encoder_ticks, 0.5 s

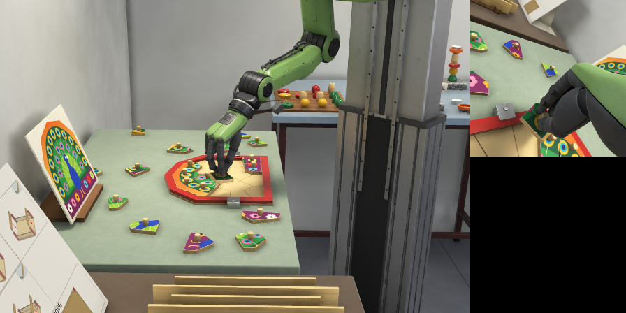R joints -30 7 111 -38 5, 332 -197 863, 12 -5 -99, 99 0 12, 4, tips 15 35 124, 24 53 126, 6 55 125, -10 42 58. Torso joints 881. Base. Camera 1354 793 1404, -69 -64 -34, -68 73 1
1712,2129,3312,1617,2105,4,15,35,124,24,53,126,6,55,125,-10,42,58,881,0,0,2048

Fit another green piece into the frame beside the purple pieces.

1713,2128,3306,1621,2103,0,16,43,122,23,49,124,6,52,123,-10,42,58,934,0,0,2048
